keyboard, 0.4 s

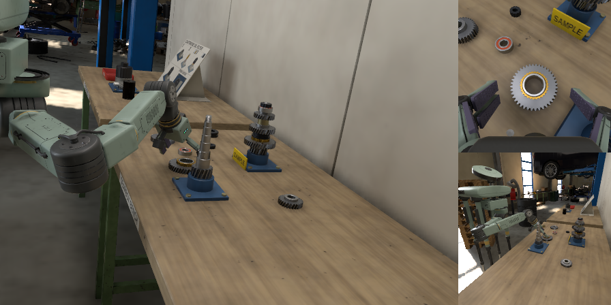R -73 447 1315, 29 81 51, 87 0 -49, 120. Base. Camera 496, 4 30 95, 99 -14 0

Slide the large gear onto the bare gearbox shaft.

> d8 f22 w14 x9
